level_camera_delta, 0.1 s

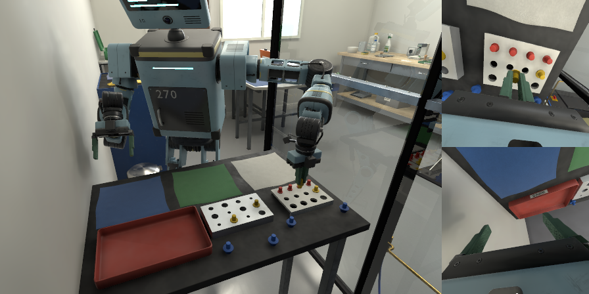R -388 429 807, 11 75 -66, 98 1 17, 110. L 286 542 796, 0 100 0, 94 0 34, 12. Base. Camera 629, -1 45 89, 100 2 0

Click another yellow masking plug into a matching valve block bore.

R501499500 L468500494500499500496 B500500500
